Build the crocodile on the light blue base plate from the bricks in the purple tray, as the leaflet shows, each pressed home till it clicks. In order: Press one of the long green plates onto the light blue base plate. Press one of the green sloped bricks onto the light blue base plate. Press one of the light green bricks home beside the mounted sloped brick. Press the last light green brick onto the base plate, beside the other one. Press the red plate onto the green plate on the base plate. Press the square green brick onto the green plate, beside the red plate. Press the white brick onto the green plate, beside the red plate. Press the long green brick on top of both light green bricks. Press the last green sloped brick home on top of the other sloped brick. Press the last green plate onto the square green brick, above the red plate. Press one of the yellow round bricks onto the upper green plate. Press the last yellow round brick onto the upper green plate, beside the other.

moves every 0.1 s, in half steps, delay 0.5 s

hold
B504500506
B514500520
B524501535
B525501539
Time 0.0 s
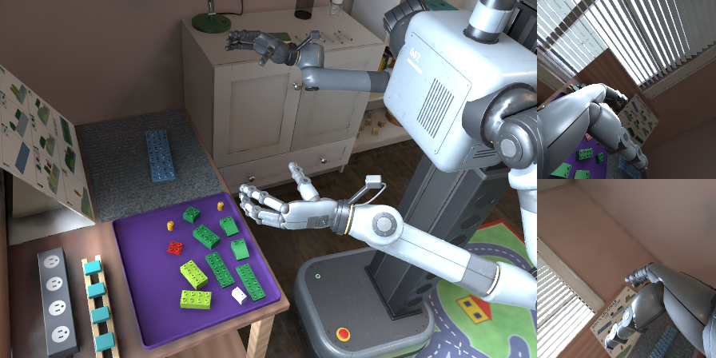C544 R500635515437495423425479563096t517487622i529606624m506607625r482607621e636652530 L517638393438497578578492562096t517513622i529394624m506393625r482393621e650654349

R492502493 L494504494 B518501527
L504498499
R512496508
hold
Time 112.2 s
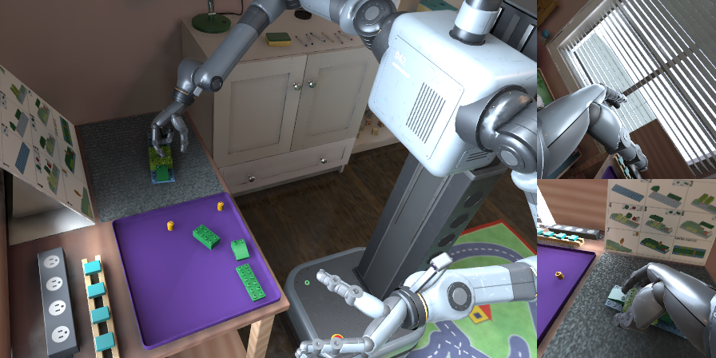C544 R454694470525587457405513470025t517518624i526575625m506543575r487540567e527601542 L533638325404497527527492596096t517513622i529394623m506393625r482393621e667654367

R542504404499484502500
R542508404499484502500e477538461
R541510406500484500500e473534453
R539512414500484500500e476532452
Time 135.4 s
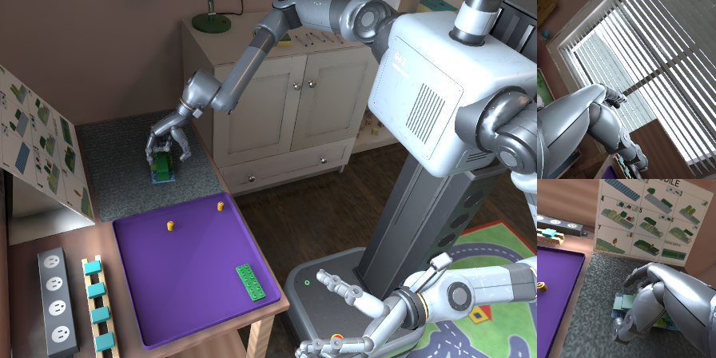C544 R456693459511595472401509494035t517513612i527585621m506544575r487541566e528615541 L533638325404497527527492596096t517513622i529394623m506393625r482393621e667654366

R565500416510492495500t500499500i500499499m500500499r500499500e470528444
R565502418510492495500t500503500i500495497m500500499r500500499e473532436
R565504416511492497500t500498500i500500499m500500501r500500501e474534431
R565504418511492497500t500499500e475532422
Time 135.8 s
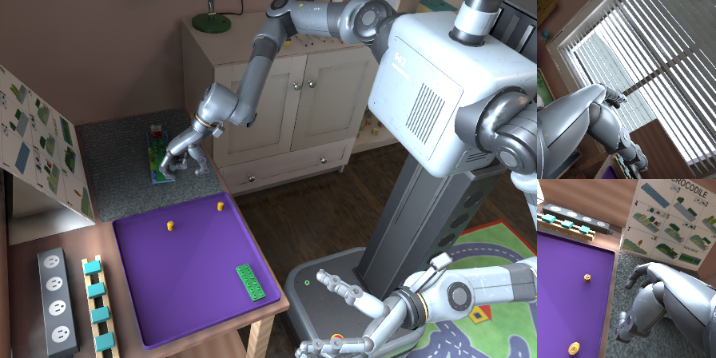C544 R469692443515597479401513489028t517517608i527578610m506544575r487541566e525620536 L533638325404497527527492596096t517513622i529394623m506393625r482393621e667654366

R565506418512492496500e479530417
R565508418511492497500e484528413
R565510416509492497500e490524408
R565514418509492497500e496522404
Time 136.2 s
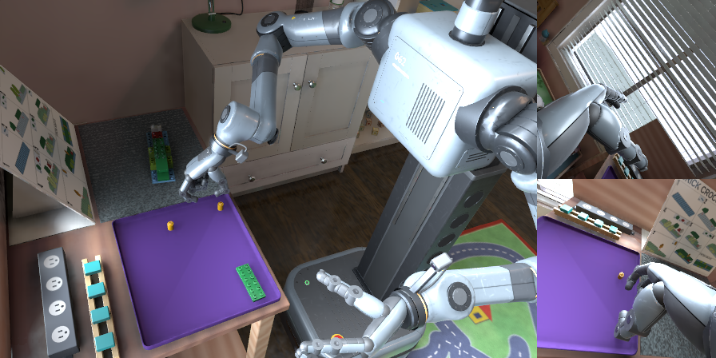C544 R484692425518598488403516485024t517519607i527575609m506544574r487540566e519627524 L533638325404497527527492596096t517513622i529394623m506393625r482393621e667654366

R562516419511492497500e500518403
R558520424511492497500e507516408
R551522435509492497500e512512418
R535526457507494498500
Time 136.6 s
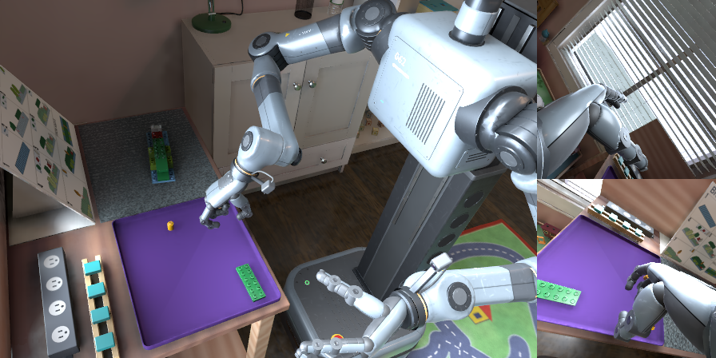C544 R498693408520598498404520481025t517518607i527575609m506544575r487540567e515633505 L533638325404497527527492596096t517513622i529394623m506393625r482393621e667654366

R518526478504496499500
R504516493502498501500
R501508498
hold
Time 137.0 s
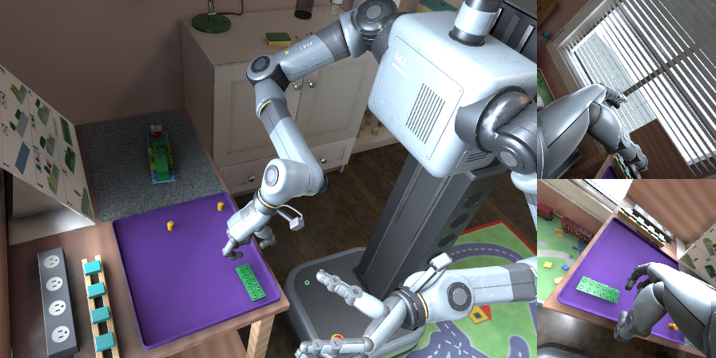C544 R512697391522597508406523477025t517518607i527575609m506544575r487540567e516638484 L533638325404497527527492596096t517513622i529394623m506393625r482393621e667654366

hold
hold
R499514502
R502530501500498500500
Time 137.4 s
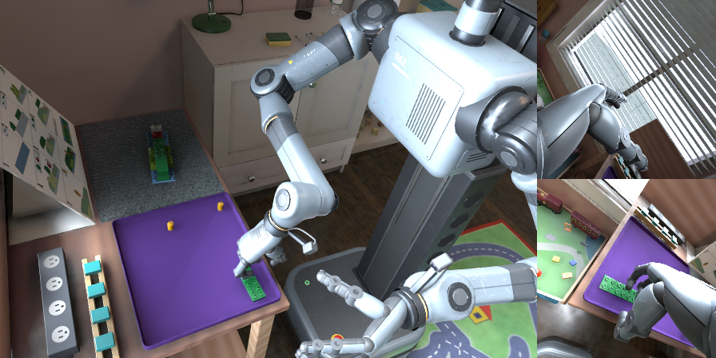C544 R518702385523597513407525475025t517518607i527575609m506544575r487540567e518639476 L533638325404497527527492596096t517513622i529394623m506393625r482393621e667654366

R502530501
R502520501
R502512501
hold
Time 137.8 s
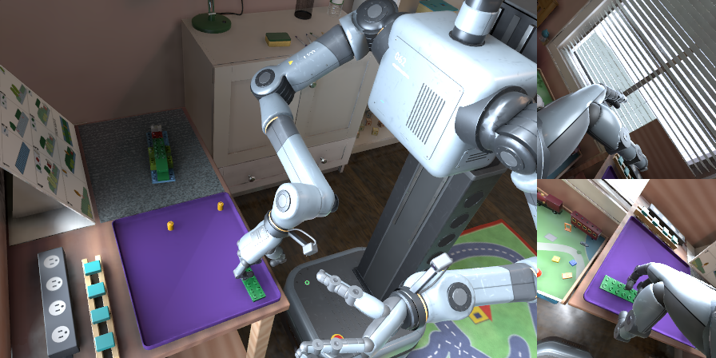C544 R518702385522597512407525475025t517518607i527575609m506544575r487540567e518639476 L533638325404497527527492596096t517513622i529394623m506393625r482393621e667654366

R502504501
hold
Ri500501501
hold
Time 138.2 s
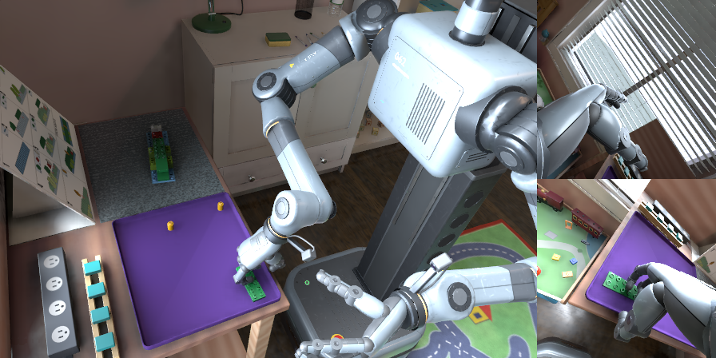C544 R518708385522597513407525474025t517518607i527575608m506544575r487540567e520641476 L533638325404497527527492596096t517513622i529394623m506393625r482393621e667654366

R500502500
R493502502
R482502503i500501501
R476502503i500502502
R476502503
R476502503
R473502504i500503501
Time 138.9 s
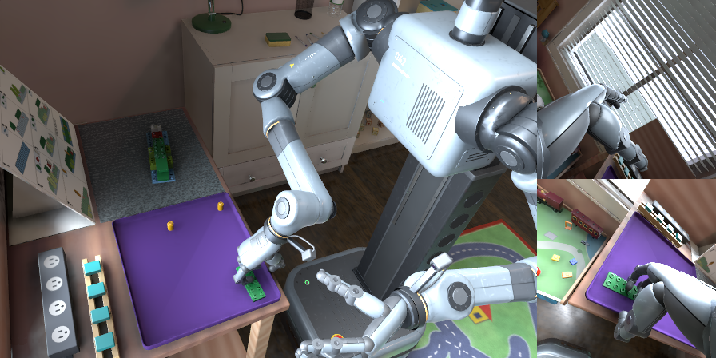C544 R518708385522597512407524474025t517518607i526574608m506544575r487540567e520641476 L533638325404497527527492596096t517513622i529394623m506393625r482393621e667654366

R473502504i500503501
R476502503i500503501
R487502502i500503501
R495502503
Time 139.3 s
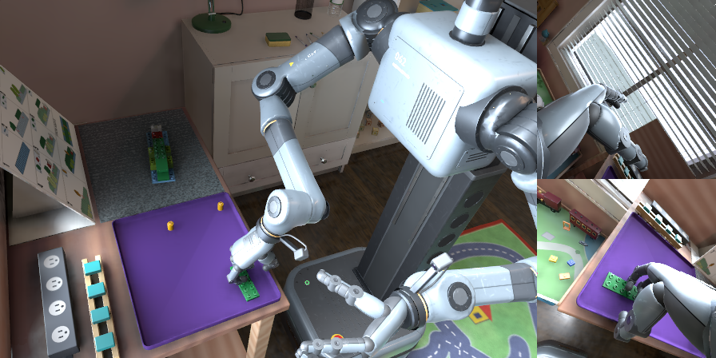C544 R513707385522597512407525473025t517518607i526574609m506544575r487540567e519641476 L533638325404497527527492596096t517513622i529394623m506393625r482393621e667654366

Ri500503500
hold
R497500501
R497486501
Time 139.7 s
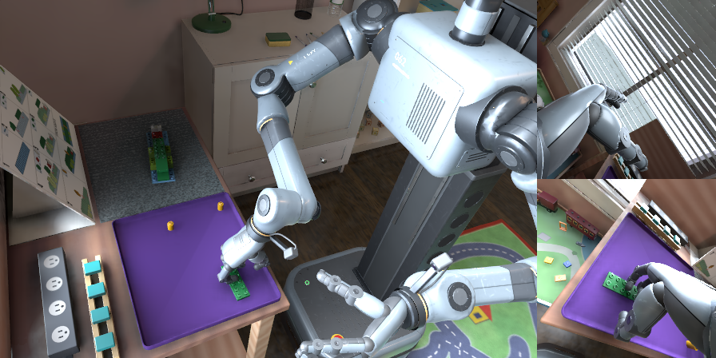C544 R508707385522597513407525474025t517518607i526574609m506544575r487540567e518640476 L533638325404497527527492596096t517513622i529394623m506393625r482393621e667654366

R498470499497500501500
R489466494492500512500i500499500
R478472491488502523500
R474486489486502529500i500498499
R477500488484500529500
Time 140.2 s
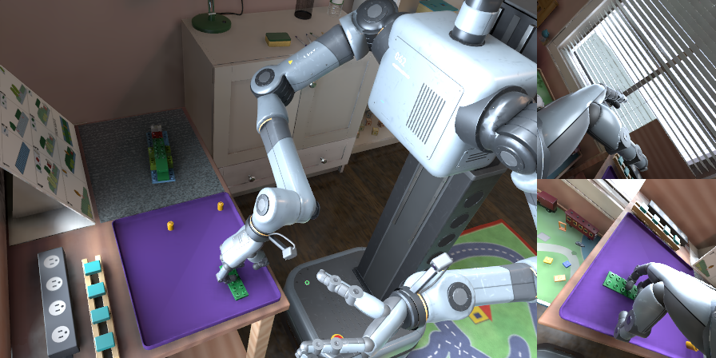C544 R508707385522597513407525474026t517518607i527576609m506544575r487540567e518639477 L533638325404497527527492596096t517513622i529394623m506393625r482393621e667654366

R484512492486500523500i500499500e502504507
R492518498490500518500
R498514499
R500508500
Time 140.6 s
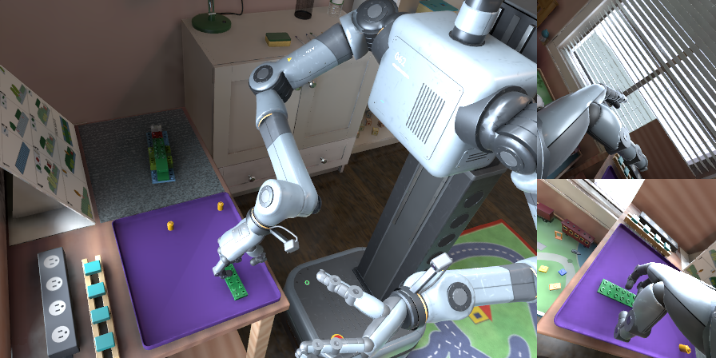C544 R505701384513599507405515473026t517518607i527577609m506544575r487540567e517638478 L533638325404497527527492596096t517513622i529394623m506393625r482393621e667654366

hold
hold
hold
R500512500
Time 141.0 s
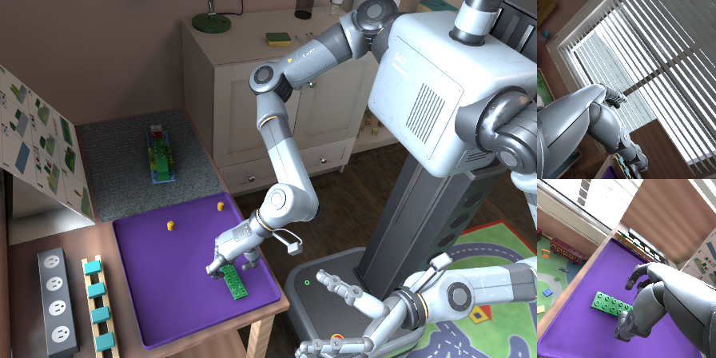C544 R501703382496600497404495473025t517518607i527575609m506544575r487540567e517639479 L533638325404497527527492596096t517513622i529394623m506393625r482393621e667654366

R499522502502502501500
R499528502
R500530500
R500524500
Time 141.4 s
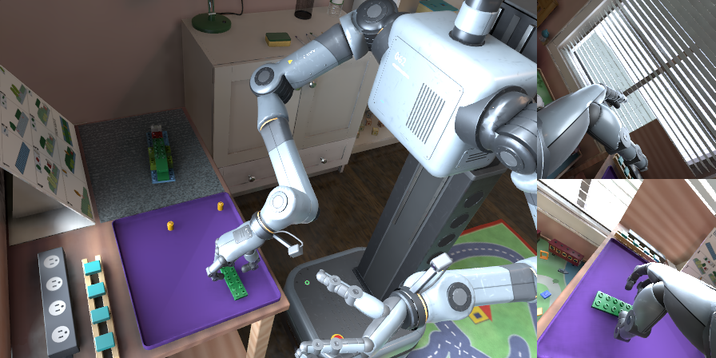C544 R501704382495600497404494473025t517518607i527575609m506544575r487540567e518640480 L533638325404497527527492596096t517513622i529394623m506393625r482393621e667654366

R500516500
R500508500
hold
hold
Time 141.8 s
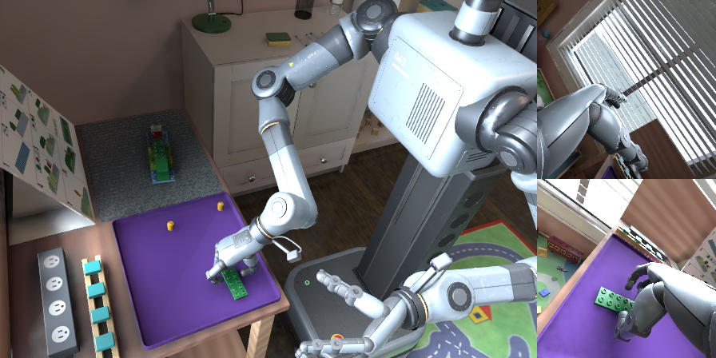C544 R501709382495600498404494473025t517518607i527575609m506544575r487540567e519641479 L533638325404497527527492596096t517513622i529394623m506393625r482393621e667654366

Rt500502501i500497500
Rt500504501i499495500
hold
Rt500504500i499495500
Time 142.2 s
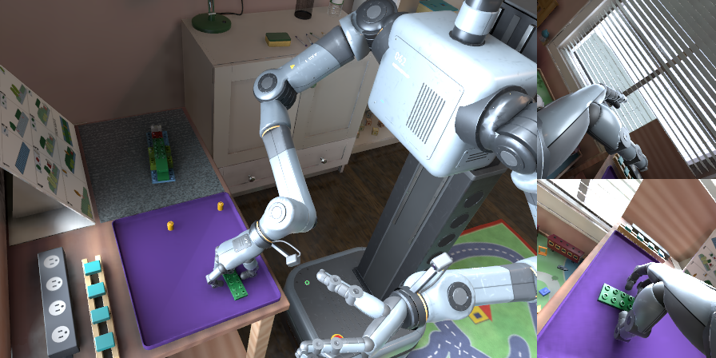C544 R501711382495600498404494473025t517518607i527575609m506544575r487540567e520643478 L533638325404497527527492596096t517513622i529394623m506393625r482393621e667654366

Ri499495500
R499502502t500503500i499495500
Ri499495500
Rt500499500i500499499
Rt501501500i500498499m500500499r500500499
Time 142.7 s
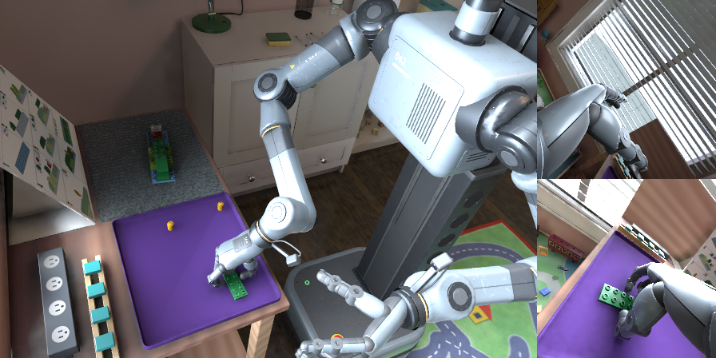C544 R501711382495600498404494473020t517521607i526570609m506544575r487540567e520643478 L533638325404497527527492596096t517513622i529394623m506393625r482393621e667654366

Rt501502499i500497498m500500497r500500497
hold
Rt500503500i500496499m500500497r500500497
Rm500500497r500500497
Rm500500497r500500497
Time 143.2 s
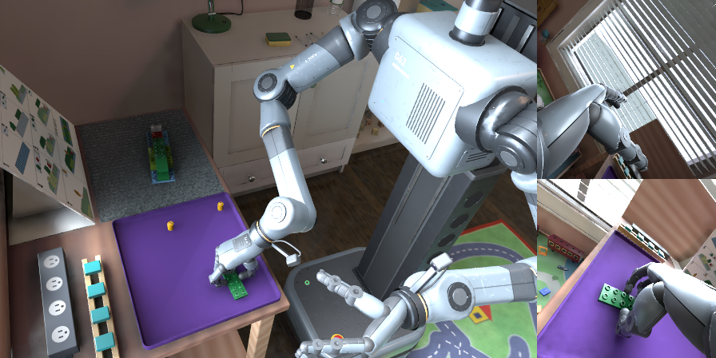C544 R501711382495600498404494473016t517522607i526566609m506544575r487540567e520643478 L533638325404497527527492596096t517513622i529394623m506393625r482393621e667654366

R498502499t500502499i500495498m500500497r500500497
hold
R498500499m500500497r500501498
R498498499
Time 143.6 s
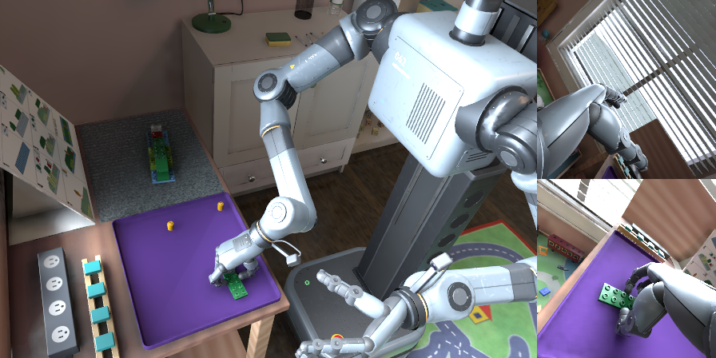C544 R501711382495600498404494473015t517524607i526566609m506544571r487540563e520643478 L533638325404497527527492596096t517513622i529394623m506393625r482393621e667654366

R498496499
R500494500m500500499r500501499
R500492500
R500490500
R500486500
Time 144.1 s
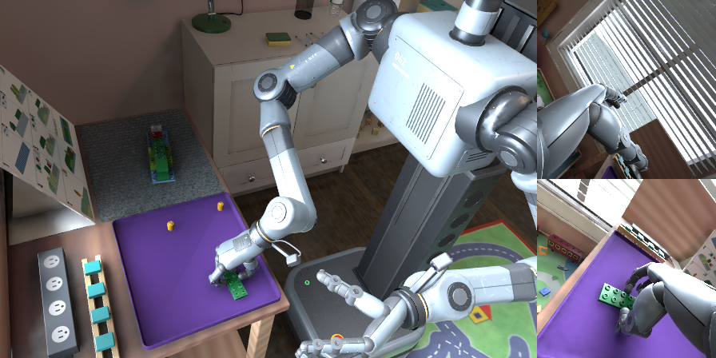C544 R501711382495600498404494473015t517524608i526566609m506544568r487541560e520643478 L533638325404497527527492596096t517513622i529394623m506393625r482393621e667654366

R499480502
R498474506
R492470516
R478468541500502500500
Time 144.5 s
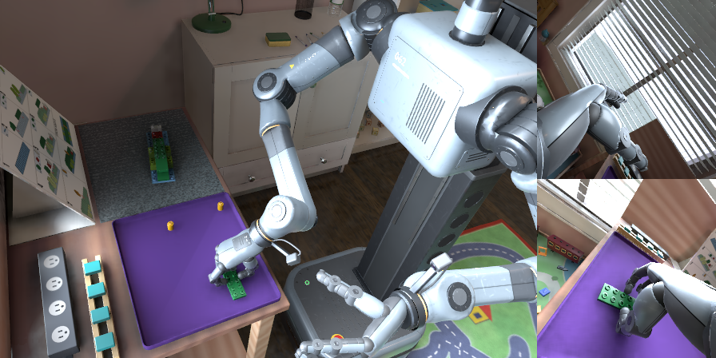C544 R501710382495600498404494473014t517524608i526566609m506544566r487542559e520642478 L533638325404497527527492596096t517513622i529394623m506393625r482393621e667654366

R466468565501504498500e481476563
R458472583501504498500e483472578
R455476591501504498500e488470587
R455482593501504498500e497470587
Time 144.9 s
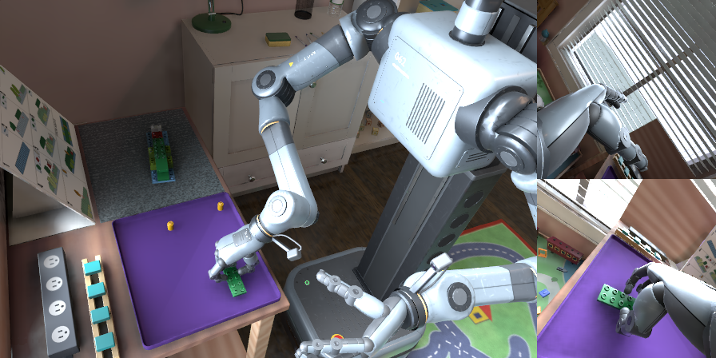C544 R500706382495600498404494473014t517524608i526566609m506544566r487542558e519641480 L533638325404497527527492596096t517513622i529394623m506393625r482393621e667654366

R453482592500504500500e502468585
R452486594500504500500e507466582
R452488594501504498500e512462580
R453488592499506497500e515458575
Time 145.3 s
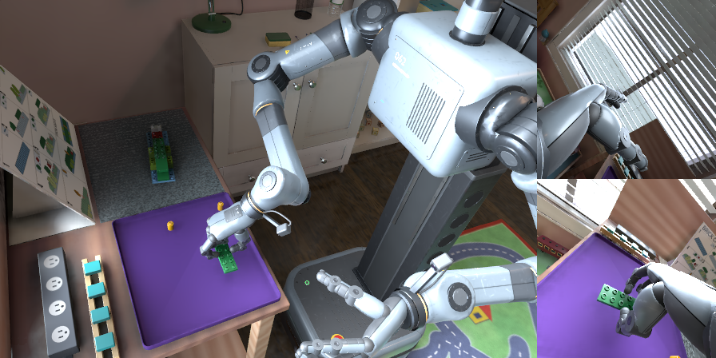C544 R493699395495600498403495476014t517524608i526566609m506544566r487542558e515637492 L533638325404497527528492596096t517513622i529394623m506393625r482393621e667654366

R452490594
R452492594500504500500
R452494594500504500500
R453494592500504500500e525458552
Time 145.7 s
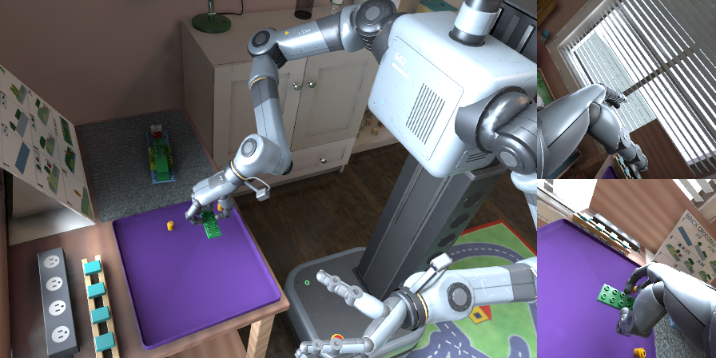C544 R481695418496600498402495479014t517524608i526566609m506544566r487542558e515628516 L533638325404497527528492596096t517513622i529394623m506393625r482393621e667654366

R452494594501506498500e523454545
R452494594e523456539
R452496594500504500500e524460535
R452498594500504500500
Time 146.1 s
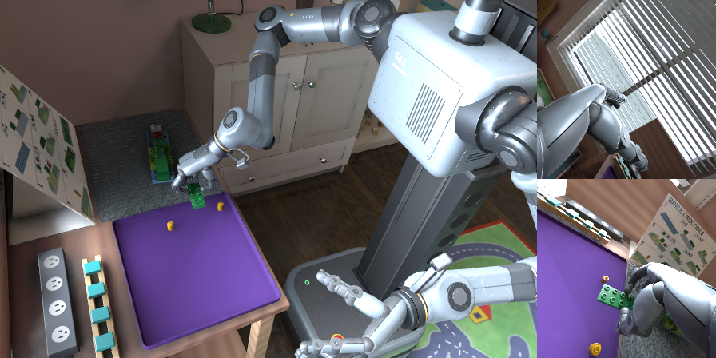C544 R471693438496600497402496482014t517524608i526566609m506544566r487542558e520619530 L533638325404497527528492596096t517513622i529394623m506393625r482393621e667654366

R450500595500504500500
R452502594500504500500
R452502594500504500500
R452504594498504499500
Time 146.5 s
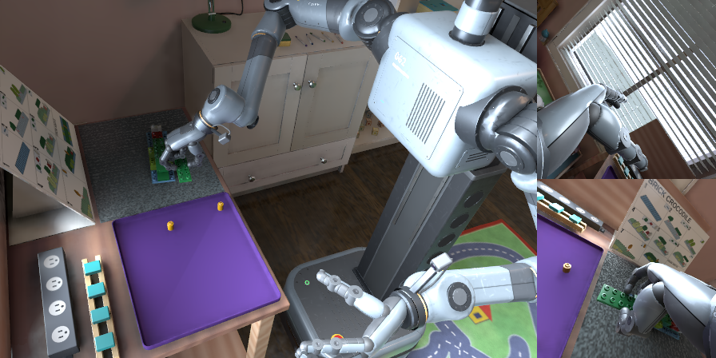C544 R461692456497600498401497485014t517524608i526566609m506544566r487542558e524611538 L533638325404497527527492596096t517513622i529394623m506393625r482393621e667654366

R453506592498506499500
R455510586
R461516574500504500500e493500496
R475522544
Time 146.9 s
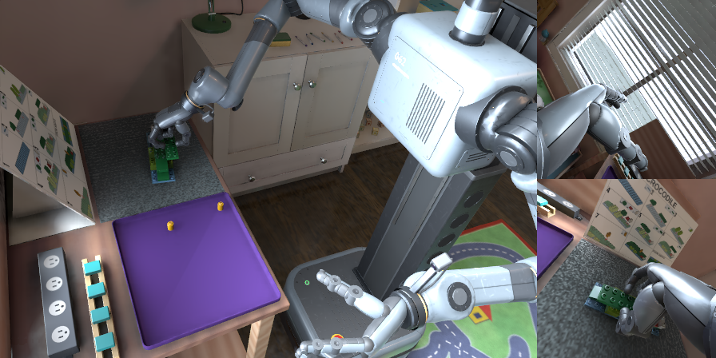C544 R450692477497600498401497488014t517524608i526566609m506544566r487542558e529605544 L533638325404497527527492596096t517513622i529394623m506393625r482393621e667654366

R489524515
R499520502
hold
R501502498t500502498i500496499
